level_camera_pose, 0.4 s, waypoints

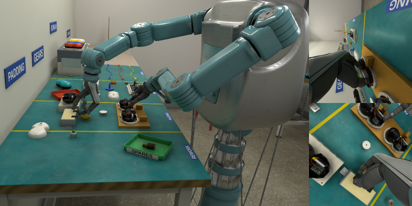R -276 395 1050, -67 73 -11, 72 68 13, 8, tips 15 30 124, 16 63 126, 6 43 74. L -73 387 1175, -71 70 -5, 10 2 -99, 20, tips 14 -23 125, 15 -71 125, 6 -44 74. Base. Camera 431, 3 31 95, 100 -9 0
R431599512433573489572568513008t500500500i500500500m500500500 L482597544429570495510502401020t500500500i500500500m500500500 B500500500

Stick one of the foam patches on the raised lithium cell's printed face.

R431599513433573489572568513001t500506500i500495500 L482597544430571494510502401013t501494500i501505500
